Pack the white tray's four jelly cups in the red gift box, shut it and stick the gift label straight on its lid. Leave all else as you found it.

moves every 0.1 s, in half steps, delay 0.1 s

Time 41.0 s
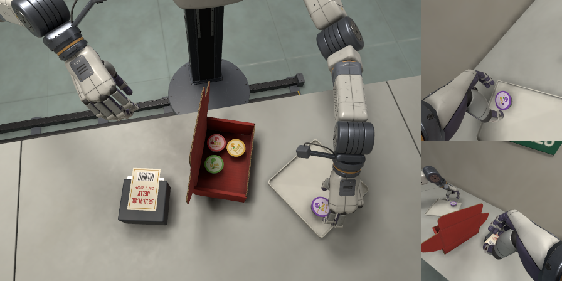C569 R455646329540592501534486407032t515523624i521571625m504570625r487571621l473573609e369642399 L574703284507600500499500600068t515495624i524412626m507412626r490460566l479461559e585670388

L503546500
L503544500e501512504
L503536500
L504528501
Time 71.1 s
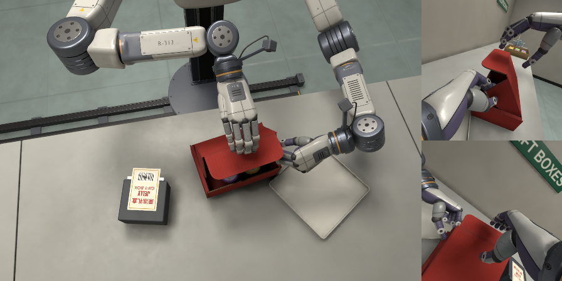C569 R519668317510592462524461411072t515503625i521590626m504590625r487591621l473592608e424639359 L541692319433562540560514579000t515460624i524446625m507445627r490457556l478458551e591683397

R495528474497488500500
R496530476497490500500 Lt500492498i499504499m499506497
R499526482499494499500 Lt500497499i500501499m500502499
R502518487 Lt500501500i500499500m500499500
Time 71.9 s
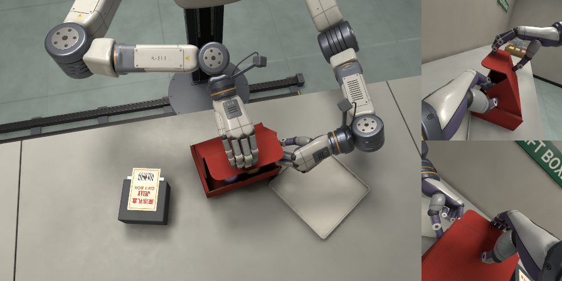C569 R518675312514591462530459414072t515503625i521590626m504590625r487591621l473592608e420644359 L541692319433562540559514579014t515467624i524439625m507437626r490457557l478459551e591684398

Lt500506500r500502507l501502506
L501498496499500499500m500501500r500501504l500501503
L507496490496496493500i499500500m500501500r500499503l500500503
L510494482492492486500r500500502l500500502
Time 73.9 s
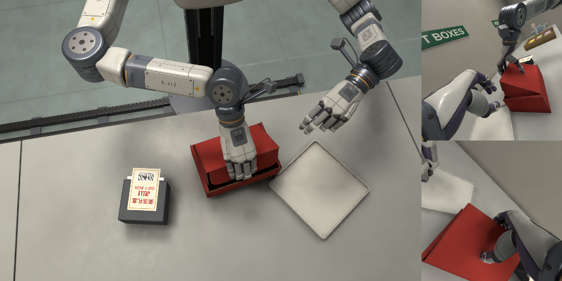C569 R518691312499600502533502406073t515503624i521591625m504591625r487591621l473592608e429645358 L561678330456583465556556561024t515473624i523434625m506433625r490460566l479461559e616690429

Rm500497500 L500500500
Ri500497500
R500506500500500500500t501501500m500497500
R500512497508500503500
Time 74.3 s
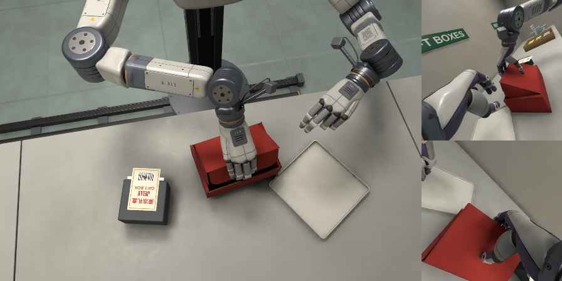C569 R518691312499600502533503406073t515503624i521590625m504591625r487591621l473592608e430645358 L561678330456582465556556561024t515473624i523434625m506433625r490460566l479461559e616690429

R503520494517498506500
R504526490521498507500
R506528489518500507500t501497500i500502501m500502500r500504500l500503499
R506522489506500503500t500497500i500503501
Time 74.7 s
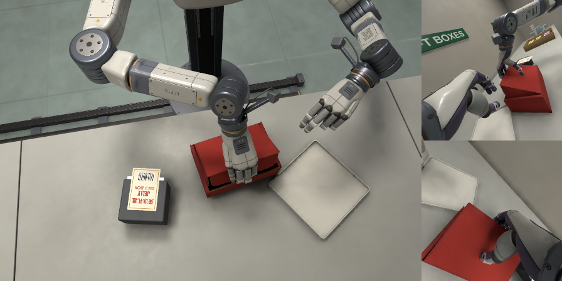C569 R519695311495599516533517407074t515502624i521591625m504591625r487592621l473593608e435646357 L561678330456583465556556561024t515473624i523434625m506433625r490460566l479461559e616690429

R504514487492500497500t500496500i501504500m501504500r500504500l500504498e496504501
R502508490476500493500t501497501i500503500m500504500r500503500e477502502
R500504492468502490500t501498501i500503500e467506504
R500506497463502488500t501500501l499503499 L500502497
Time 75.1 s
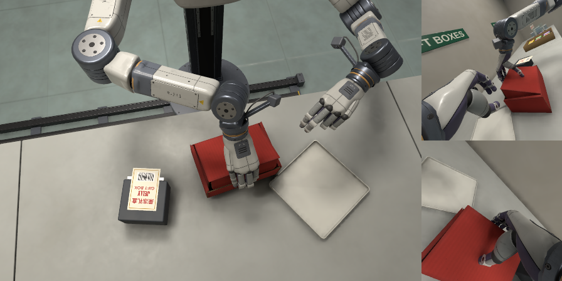C569 R520696308499600504534504406086t515495624i521596626m504596625r487597621l473594607e433647357 L561678330456582465556556561024t515473624i523434625m506433625r490460566l479461559e616690429

R500506500463500488500
R497508503465500487500t501502500
R499508504465500487500t501503500
R499510504469500488500t501504500
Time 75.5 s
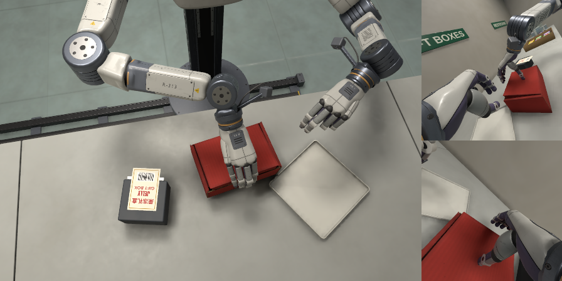C569 R520696308507598479532478408088t515494624i521597626m504596625r487597621l472597606e426651358 L561678330456582465556556561024t515473624i523434625m506433625r490460566l479461559e616690429

R499508504475500491500t501505501e480516505
R499506501483500494500t501506501
Rt501507501
hold
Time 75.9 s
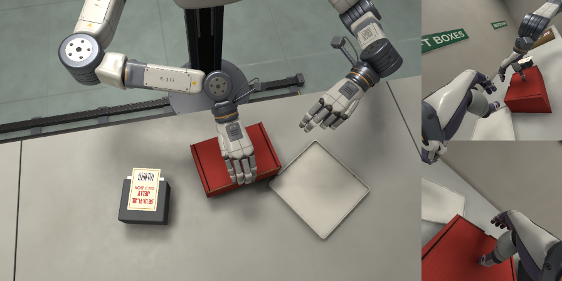C569 R520696309511595469532467411087t514494624i521596626m504596625r487597621l472597606e424652359 L560677330456582465556556561024t515473624i523434625m506433625r490460566l479461559e616690429

Rt502507501
R500510494t502508502
R497498494
R489484497493502498500t501512501i500496500m500494500r500494500l500495502
R473474504487504498500t500511500i500490500m500488500r500488500l500489503
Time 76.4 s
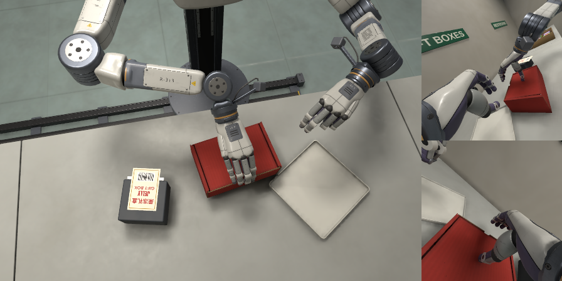C569 R519695308511594468531467411077t516503625i521595626m504595625r487596621l472596607e423652359 L561678330456583465556556561024t515473624i523434625m506433625r490460566l479461559e616690429

R453470512483508497500t499508499i500490499m500488500r500488500
R432480519479512495500t499508499i500490499m500488500r500488500l500486501e437502519
R415492521476514495500t499509500i500489500m500488500r500488500l500488500e430510526
R406502521472514497500t500510500i500487500m500488500r500488500l500489500e426518533
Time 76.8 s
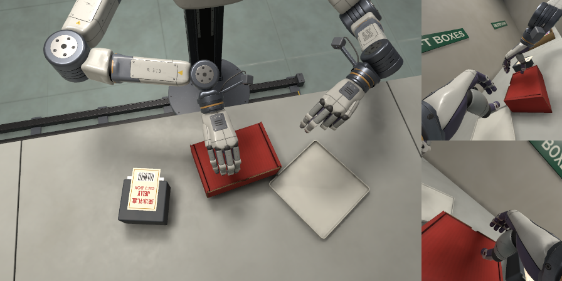C569 R505690311510588454523453415050t515514624i521581625m504578625r487579622l473578609e411652363 L561678330456582465556556561024t515473624i523434625m506433625r490460566l479461559e616690429

R402504523472516497500t500509500i500489500m500495500r500495500l500496500e423522538
R401504524472516497500t500502500i500495500m500497500r500496500l500498500e427522543
R401504524470518495500t500503500i500498500e430522546
R402506523470518495500i500499500m500498500e434518547
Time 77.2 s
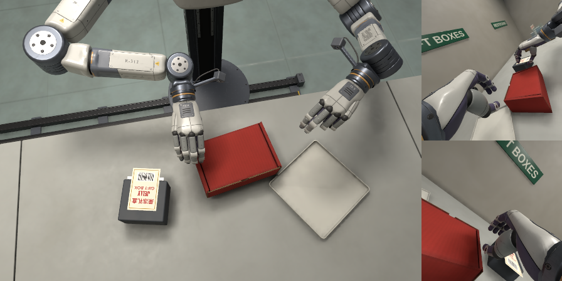C569 R487690315507578438514437423035t515521625i521571625m504572625r487572622l473573609e399656369 L561678330456582465556556561024t515473624i523434625m506433625r490460566l479461559e616690429

R404506521472516497500m500499500e438518551
R405506520472516497500e440514553
R409504521475516497500e447510552
R423504519477514497500e458508543
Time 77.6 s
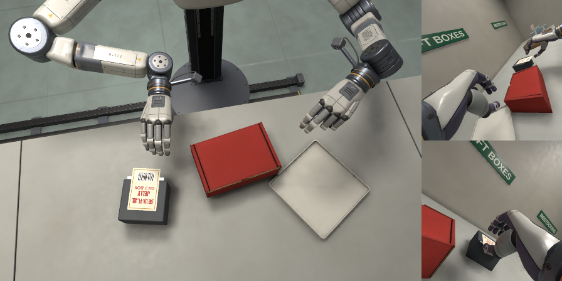C569 R464691320500561421502421439032t515523625i521570625m504570625r487571622l473573609e383660383 L561678330456582465556556561024t515473624i523434625m506433625r490460566l479461559e616690429

R440504513482510498500
R467504507490506498500
hold
hold
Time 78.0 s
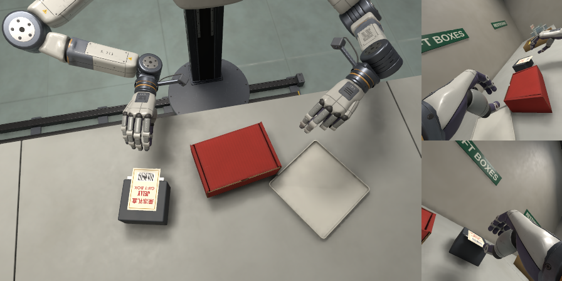C569 R455691321497554416498416446032t515523625i521570625m504570625r487571622l473573609e378661388 L561678330456583465556556561024t515473624i523434625m506433625r490460566l479461559e616690429

R501500499
R500502497
R500514489
R500526477
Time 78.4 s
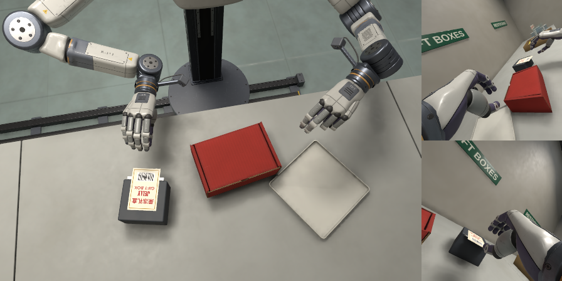C569 R455692320497554416498416446032t515523625i521570625m504570625r487571622l473573609e379661387 L561678330456583465556556561024t515473624i523434625m506433625r490460566l479461559e616690429

R501538466
R501542460
R501534460
R499520462t500505500i500496500m500495500r500495500l500495500e514502486
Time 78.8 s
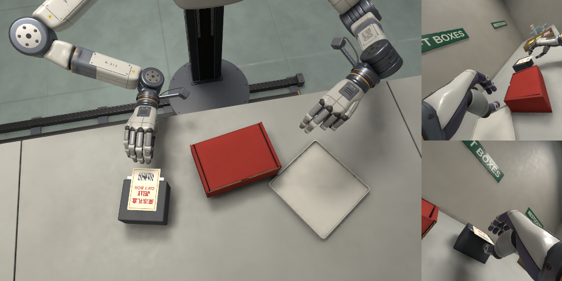C569 R455699314497554416498416446032t515523625i521570625m504570625r487571622l473573609e381664386 L561678330456583465556556561024t515473624i523434625m506433625r490460566l479461559e616690429

R498510466e509496489
R499502470t500505500i500496500m500495500r500495500l500495500e507494490
R499496479t500503499i500499500m500499500
R499494487t500507498i500497499m500498499
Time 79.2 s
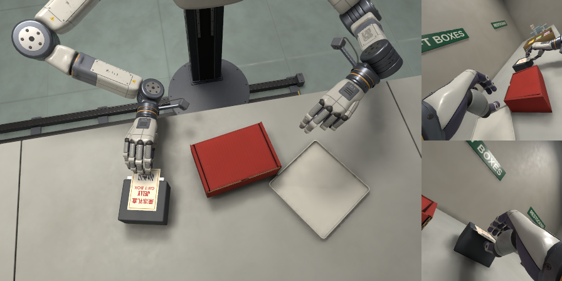C569 R455701306497554416498416446021t515529624i521566625m504565625r487565622l472567609e384663383 L561678330456583465556556561024t515473624i523434625m506433625r490460566l479461559e616690429

Rt500502500i500499500m500499500
Rt500505499i500497500m500498500
Rt500500501m500496501r500495500l500495500
Rt500502501i500496500m500495500
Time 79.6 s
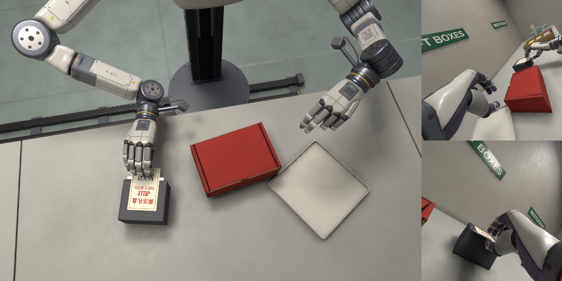C569 R455700306497555416498416446014t515534623i521563625m504562625r487563622l472566609e384663383 L561678330456583465556556561024t515473624i523434625m506433625r490460566l479461559e616690429

Ri500496500m500495500r500495500l500495500
Rt500504500i500496500m500494499r500495500l500495500
Rt500505500i500496500m500495500r500495500l500495500
Rt500505500i500496500m500495500r500495500l500495500
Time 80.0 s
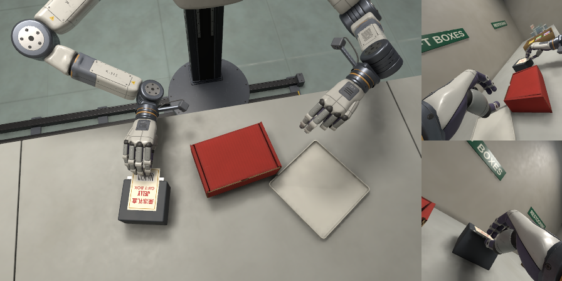C569 R455700306497554416498416446005t515537624i521558625m504555625r487556622l472559609e384663383 L561678330456583465556556561024t515473624i523434625m506433625r490460566l479461559e616690429

Rt500504500i500496500m500495500r500495500l500495500
Rt499505500i500496500r500496500l500496500
Rt500500499i500496500m500500499
Rt500503499i500499500m500498499r500496500l500496500
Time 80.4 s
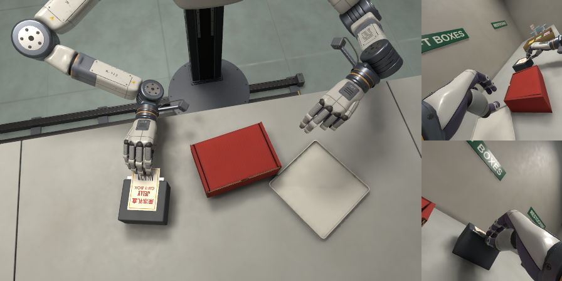C569 R455700306497554416498416446000t515539625i521554625m504553626r487552622l472554609e384663383 L561678330456583465556556561024t515473624i523434625m506433625r490460566l479461559e616690429

Rt501509497i500498499m500496499r501498499
Rt501515495i500496498m500495498r501498499
Rt501517494i500495498r501497499
Rm501495497r500497499
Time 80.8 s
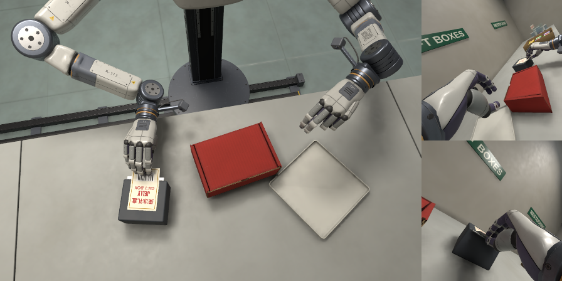C569 R455700306497554416498416446000t515540624i521553625m503553626r488552622l472550609e384663383 L561678330456583465556556561024t515473624i523434625m506433625r490460566l479461559e616690429

hold
Ri499495498r501496498
Rt501514495m500494498r501496498
R500500500 Lt500496500i500503500m500505500
R500492497 L496502496503502500500
R499480496 L492504491504504501500i500504500m500505500
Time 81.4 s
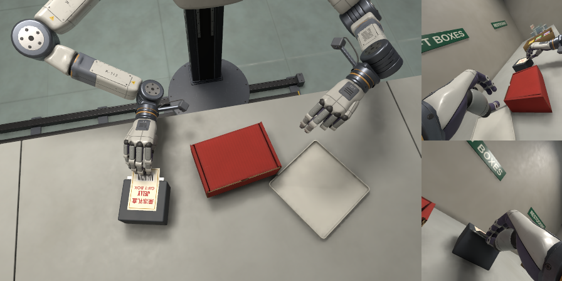C569 R455700306497554416498416446000t515541624i521552625m503552626r487551622l472550609e383663383 L560678329456583466557556561019t515470624i523436625m506437625r490460566l479461559e616690428

R499466493 L487506487504506501500t500497500i500504500m500505500
R500456492 L486508486506508500500t500497500i500504500m500505500
R500444494 L483506486506508500500t500497500i500504500m500505500
R501432501e490472504 L482508484507510502500t500497500i500504500m500505500
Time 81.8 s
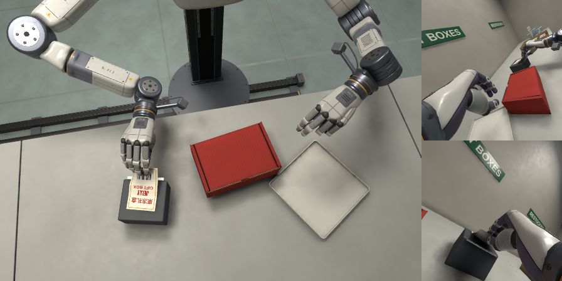C569 R455691304497555416498416446000t515542624i521554625m503552626r488548620l472550609e382660384 L557679327454584471559554560010t515467624i523441625m506443625r490460566l479461559e613690423

R505432511e491472503 L482508484507510502500t500497500i500504500m500505500
R517436520499498499500e494474500 L485508484507508502500t500497500i500504500m500505499
R536450529499494499500 L483508486506508500500t500497500i500504500m500503499
R556466532497492497500 L485508484507508499500t500496500i500504500m500502500
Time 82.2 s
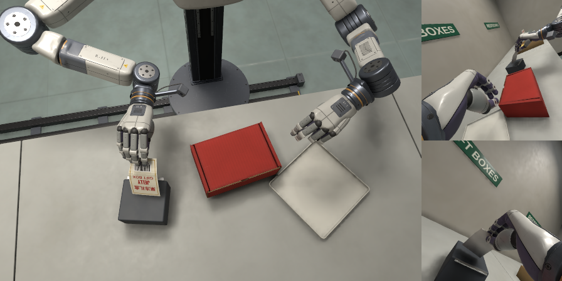C569 R459677308499554416498416446000t515542624i521554625m503552626r488548620l472550609e381655384 L554681324451585479563551558001t515463624i524446625m506449625r490460566l479461559e610689417

R579486529497488494500 L483508483508510500500i500504500
R596500524497486494500e550516454 L482508481507510502500t500499500i500501500m500501500
R603508520497484494500e563516450 L483508483507508502500t500494498i499503498m500503498r500499498l500500499
R606508520496484493500e570520452 L485508484506508500500t501490496i499505498m499505497r500500497l500500497
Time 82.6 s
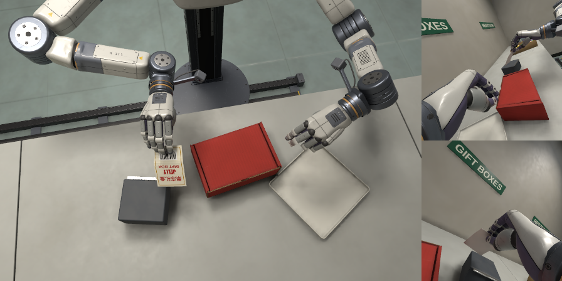C569 R478676314509552415500415448000t515542624i521554625m503552626r488548620l472550609e391658375 L550683320449585487567548557000t515460624i523449625m507450625r490460566l479461559e606687411

R604508521496484493500e573524457 L483508486506508500500t501490497r500500497l501500497
R603510520496484493500e574524461 L483508486506508500500t500498500i500501500m500501500r500500497
R602510518497484494500e574524467 L485506487506508500500t500499500r500500497l501499498
R597510517497484494500e571522473 L489504491504506501500r500499497
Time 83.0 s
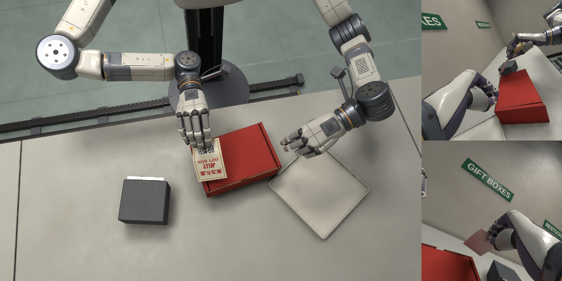C569 R501678318521549416502413450000t515542624i521554625m503552626r488548620l472550609e407663366 L546685318449586494570546555000t515460624i524450625m506450625r490460562l479460556e602685406

R585506515497486494500e561518480 L493502496l500499499
R565504512497490497500e548516487 Lr500499499
R535502508499494499500e527508493 L500500500r500499500
Re509500497 Ll500501500
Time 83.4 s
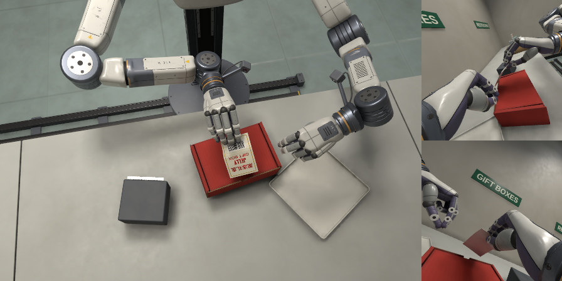C569 R515679320529547417503413452000t515542624i521554625m503552626r488548620l472550609e418666363 L546685317448585495570546554000t515460624i524450625m507450625r490459560l479459554e601685405

R500500500t501512496i500493497m501494497r500501500
hold
R499500501499498501500 L500500500
R499508504497494508500 L496504499
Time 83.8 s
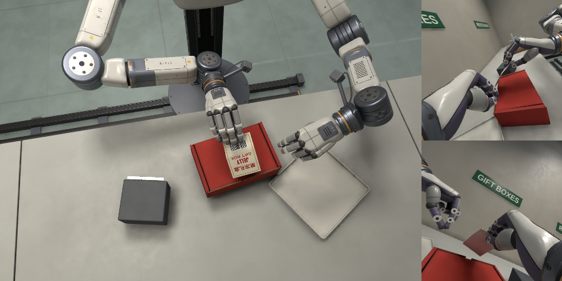C569 R515679321529547417504412452000t516542624i521554625m504552626r488549620l472550609e418666363 L546685317448585495570546554000t515460624i524450625m507450625r490458560l478460554e601685405

R498516507494490517500 L487508496
R497522508494488523500 L480512494
R496524510494488523500 L477514494
R496528510494490517500 L477516494
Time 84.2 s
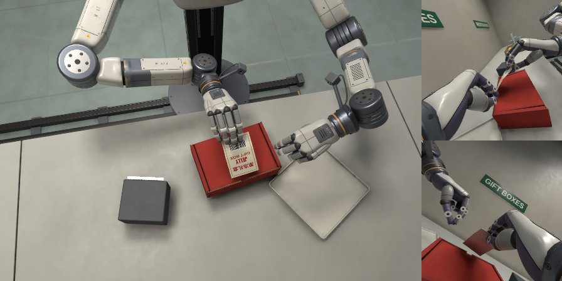C569 R514683322529548417520412457000t516542624i521554625m504552626r488549620l472550609e414664364 L542687316448585495570546554000t515460624i524450625m507450625r490458560l478460554e599686404

R497534511497496508500e499502501 L476516493
R496538515e500512503 L476516493
R493538518e500520506 L478516491
R494538517 L480514494
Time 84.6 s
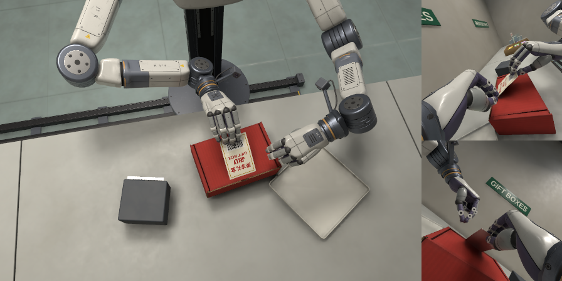C569 R513691326529548417524412458000t516542624i521554625m504552626r488549620l472550609e414666365 L537691314448585495570546554000t515460624i524450625m507450625r490458560l478460554e596687403

R496532513 L485510496
R498520507 L492504497
hold
hold
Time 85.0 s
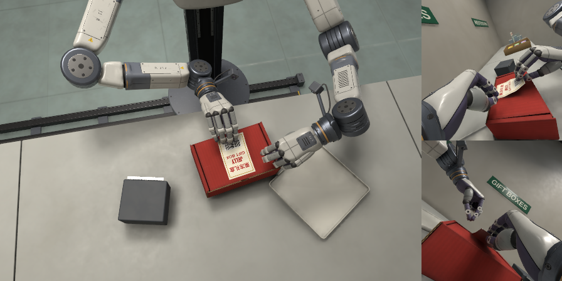C569 R513695327529547417524412458000t516542624i521554625m504552626r488549620l472550609e414670366 L535692314448585495570546554000t515460624i524450625m507450625r490458560l478460554e594688402

hold
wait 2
R500498503
hold
Rt500511496m501493496r500501500
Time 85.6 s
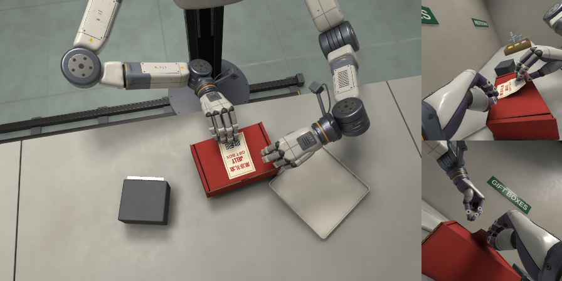C569 R513695328529548417524412458000t516542624i521554625m504552626r488549620l472550609e414669366 L535692314448585495570546554000t515460624i524450625m507450625r490458560l478460554e594688402

hold
hold
L479508495
L455514488
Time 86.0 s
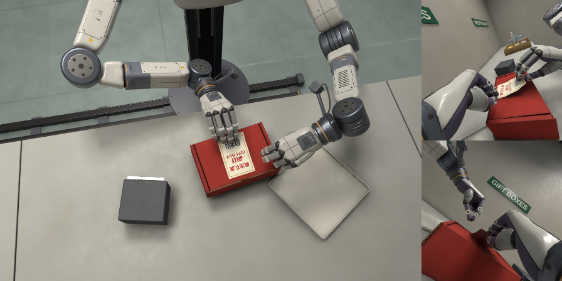C569 R513695328529548417524412458000t516542624i521554625m505552626r488550620l472550609e414669366 L534692313448585495570546554000t515460624i524450625m507450625r490458560l478460554e594688402

L438520485
R499500499 L437524483
L446530485
L463532491
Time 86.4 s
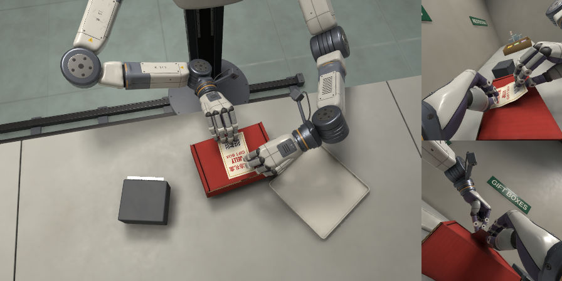C569 R512695328529548417524412458000t516542624i521554625m505552626r488550620l472550609e414669366 L521697310448585495570546554000t515460624i524450625m507450625r490458560l478460554e586690398

L483528497
L496520499
L499520499501500499500t500495498i499503499m499503498
Lt500493497i498506498m499505497r500500499l500499499
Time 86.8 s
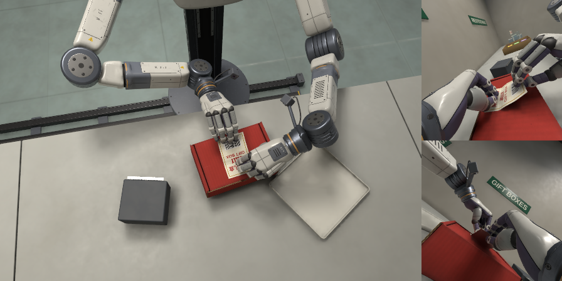C569 R513695328529547417524412458000t516542624i521553625m505552626r488550620l472550609e414669366 L519700310448585495570546554000t516457623i524448625m506450625r490458560l478460554e584691398

Lr500499497l500499498
hold
Rt501509497i499495498m500495497 Lr500499498l500499498
Rt500503499i500498499m500498499 Lr499499498
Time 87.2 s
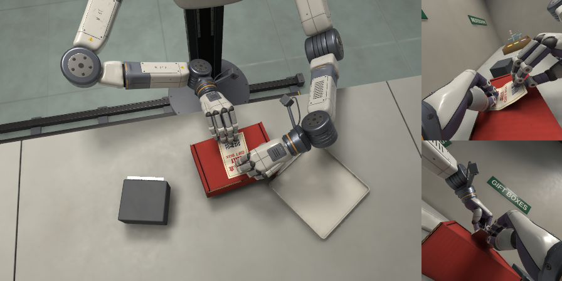C569 R513695328529548417524412458000t516542624i521554625m505552626r488550620l472550609e414669366 L519700310448585495570546554000t516457622i523449625m506450624r490457557l478459552e584691398

Rt500499500i500501500m500501500r500501500l500501500
Rt500497500i500503500m500503500r500504500l500504500
Rt500495500i500505500m500505500r500506500l500505500
Rt500484500i500515501m500515500r500516501l500516500
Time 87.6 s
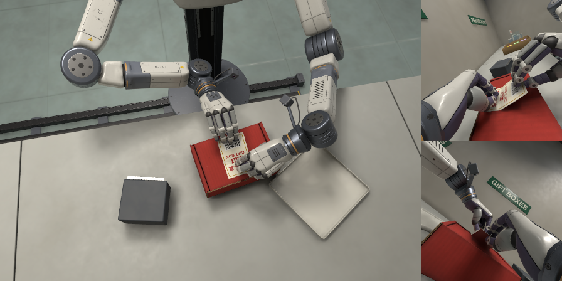C569 R513695328529547417524412458003t516538625i521557625m505555626r488553620l473554609e414669366 L519700309448585495570546554000t516457622i523449625m506450624r489457556l478458551e584691398

Rt499483499i500511501m500512500r500514501l500515500
Rt499485498i500507500m499509499r500510501
Rt498491498m499503500r500504500l500506500
hold
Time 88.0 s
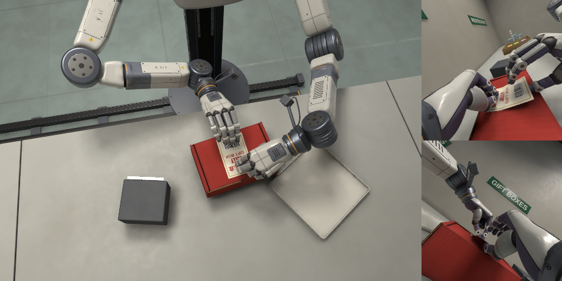C569 R513695327529547417524412458031t517522623i521568625m504568625r488567622l473569609e414669366 L519700310448585495570546554000t516457622i523449625m506450624r489457556l478458551e584691398

Rr500501500
R499502501501498501500t497497500
Rt497498501
Rt497499501
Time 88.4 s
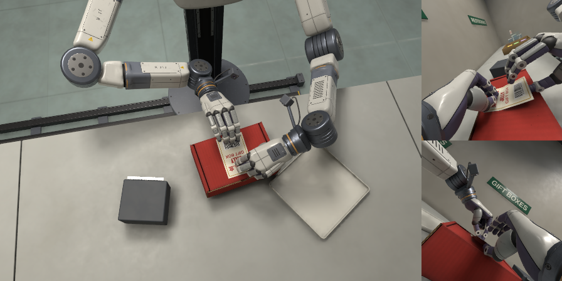C569 R513695328530547417524412459032t515521623i521568625m504568626r488568621l472571610e413669366 L519700310448585495570546554000t516457622i523449625m506450624r489457556l478458551e584691398

Rt498500501
Rt498501501
R496502501
R494500506t498501500
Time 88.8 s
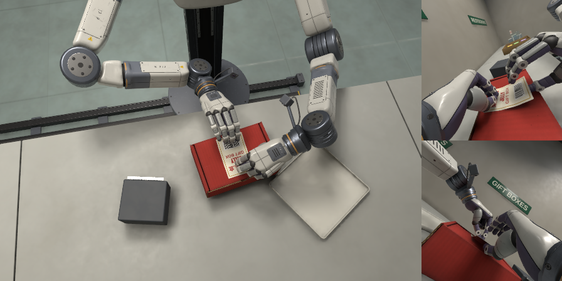C569 R513695328529548417525412458031t515522624i521568625m504568626r488568621l472571610e413669366 L519700310448585495570546554000t516457622i523449625m506450624r489457556l478458551e584691398

R493496515t499502500
R491494525
R490496530t501502500e494500503
R490500527e496498501
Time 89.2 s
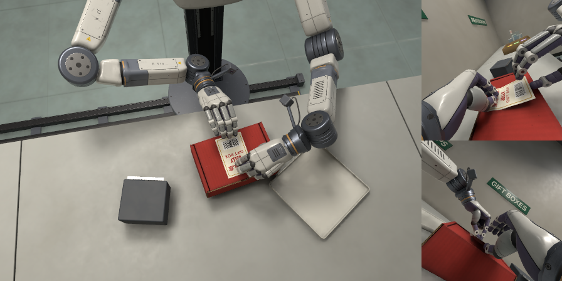C569 R511694333529548417525412458029t514524624i521568625m504568626r488568621l472571610e412670366 L519700309448585494570546554000t516457622i523449625m506450624r489457556l478458551e584691398

R496500515t501501500e499502501
R499500504e499502501
Rt501500500
hold
hold
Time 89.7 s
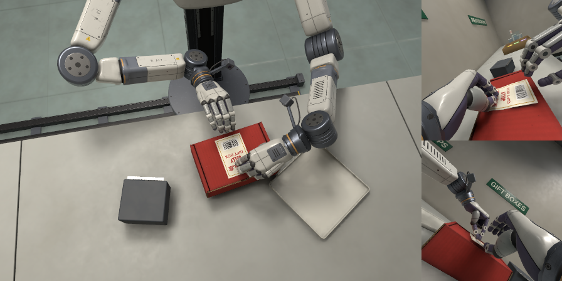C569 R510693335529548417525412458028t515525624i521568625m504568626r488568621l472571610e411670367 L519700309448585494570546554000t516457622i523449625m506450624r489457556l478458551e584691398

hold
R501504496
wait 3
R478498488513496496500 L497498514e515500507
R454494478523490492500 L490484530
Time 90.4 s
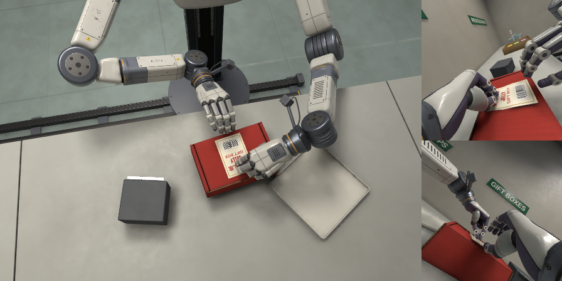C569 R510694335530548418525413458028t515525624i521568625m504568626r488568621l472571610e409669367 L519700310448585494570546554000t515457622i523449625m506450624r489457556l478458551e585691398

R438488471530486491500 L480492542t501493498
R444490471531484489500e413446540 L477510545
R462492467527486491500e440452530 L488518531
R484498460523490492500e469466517 L498512513
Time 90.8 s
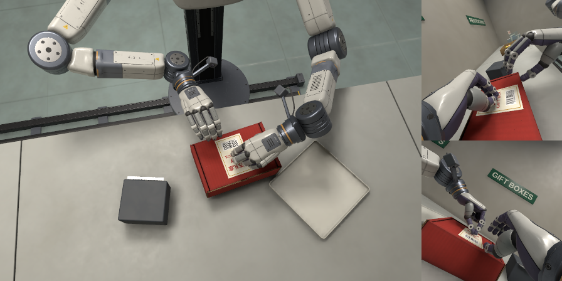C569 R499693329541562433524422442028t515525624i521568625m504568626r488568621l472571610e392658375 L515700318448586495570546554000t515457623i523450625m506451624r489457556l478458551e588694403

R494500456520492495500 L497498514
R494502456520492495500 L491486528
R492500463517492495500 L485494542
R493498470514494495500 L484510546i499505498
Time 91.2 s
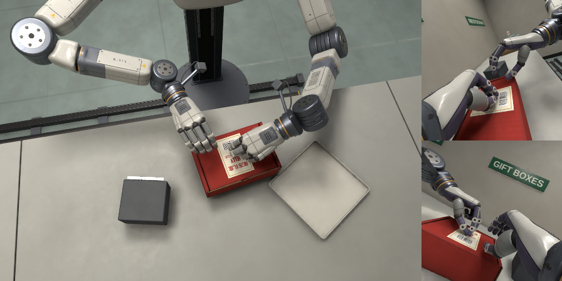C569 R497693321548569446525430433028t515525624i521568625m504568626r488568621l472571610e389654376 L514698322448586495570545554000t515457623i523449625m506451624r489457556l478458551e590696406

R497498483509496497500 L490518530
R503502494 L498512510
R514508503 L508498506
R528514509e526506481 L518486507
